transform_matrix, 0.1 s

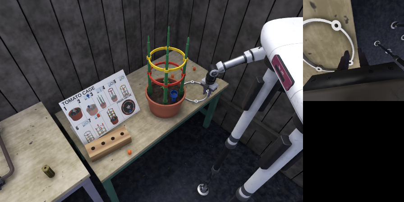R 579 224 64, -1 0 -100, -67 -74 1, 27. Base. Camera -490 553 1153, 67 5 -74, 7 -100 0
matrix: 0.744 -0.668 -0.010 0.579 -0.668 -0.744 -0.005 0.224 -0.004 0.010 -1.000 0.064; gripper: 0.027
base: 0.000 0.000 0.000

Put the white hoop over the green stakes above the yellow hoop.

matrix: 0.747 -0.665 -0.006 0.583 -0.665 -0.747 -0.005 0.224 -0.001 0.007 -1.000 0.055
